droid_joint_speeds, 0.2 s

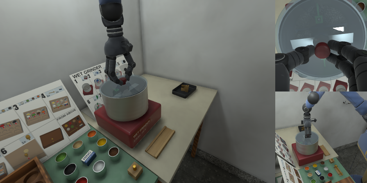R joints 131 28 -121 109 -70 30 68, 721 -126 1072, 0 -1 -100, -14 99 -1, 22, tips 0 -23 176, 15 22 178, -15 22 177. Torso joints 604. Base. Camera 233 76 1303, 75 -42 -51, -53 -84 -9

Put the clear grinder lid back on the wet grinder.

[-0.03, 0.00, 0.00, 0.01, 0.01, -0.04, 0.02, 0.95, 0.000, 0.000, 0.000, 0.000, 0.000, 0.000, 0.000, 0.000, 0.000, 0.000, 0.000, 0.000, 0.00]
